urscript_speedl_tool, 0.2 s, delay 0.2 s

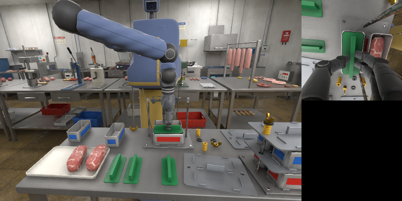R 81 373 712, 2 100 4, 5 -4 100, 7, tips 0 -14 176, 15 15 178, -15 15 178. Base. Camera 485, -1 31 95, 100 2 0

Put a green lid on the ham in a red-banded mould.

speedl(in_tool([0.001, -0.003, 0.024, 0.00, 0.00, 0.00]), a=5)
rq_move(255)
set_thumb([0.000, 0.000, 0.000])
set_index([0.000, 0.000, 0.000])
set_middle([0.000, 0.000, 0.000])
set_base([0.000, 0.000, 0.00])
